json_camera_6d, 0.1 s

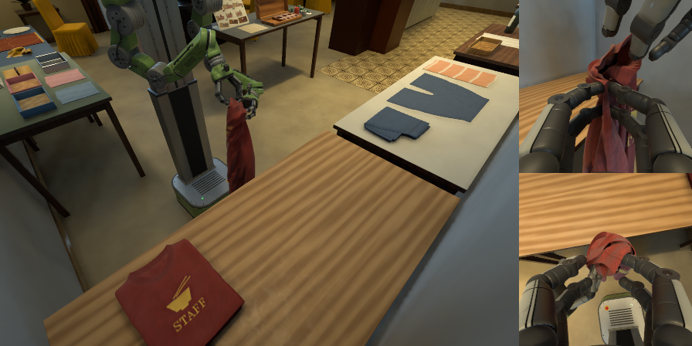R -117 -324 1099, 38 86 33, -81 49 -33, 44, tips 19 -32 147, 18 28 147, -18 27 147, -18 -28 147. L -76 -273 1156, -22 70 -68, -98 -15 17, 0, tips 18 8 144, 18 -7 144, -18 -7 144, -18 8 144. Base. Camera 1694, -2 -70 -71
{"right": {"position": [-0.117, -0.324, 1.099], "rotation": [0.450, 0.141, -0.882, -0.807, 0.487, -0.333], "gripper": 0.044, "thumb": [0.019, -0.032, 0.147], "index": [0.018, 0.028, 0.147], "middle": [-0.018, 0.027, 0.147], "ring": [-0.018, -0.028, 0.147]}, "left": {"position": [-0.076, -0.273, 1.156], "rotation": [-0.017, -0.702, -0.712, -0.975, -0.145, 0.166], "gripper": 0.000, "thumb": [0.018, 0.008, 0.144], "index": [0.018, -0.007, 0.144], "middle": [-0.018, -0.007, 0.144], "ring": [-0.018, 0.008, 0.144]}, "base": [0.000, 0.000, 0.000]}

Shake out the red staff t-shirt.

{"right": {"position": [-0.117, -0.324, 1.099], "rotation": [0.451, 0.141, -0.881, -0.807, 0.487, -0.335], "gripper": 0.078, "thumb": [0.019, -0.044, 0.146], "index": [0.018, 0.049, 0.146], "middle": [-0.018, 0.044, 0.146], "ring": [-0.018, -0.044, 0.146]}, "left": {"position": [-0.076, -0.273, 1.156], "rotation": [-0.017, -0.702, -0.712, -0.975, -0.145, 0.166], "gripper": 0.000, "thumb": [0.018, -0.017, 0.128], "index": [0.018, 0.030, 0.117], "middle": [-0.018, 0.030, 0.117], "ring": [-0.018, -0.030, 0.117]}, "base": [0.000, 0.000, 0.000]}
